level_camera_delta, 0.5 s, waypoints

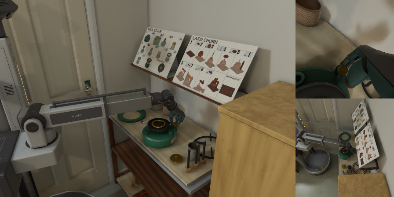R 155 754 1191, -15 99 -8, 85 17 49, 23, tips 15 27 122, 24 64 123, 6 65 122, -8 28 65, -17 31 57. Base. Camera 845, -1 43 90, 100 3 0

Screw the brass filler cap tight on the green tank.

R500500498500555500485t502517495i498490498m501495498r500500499l501500501 B500500500
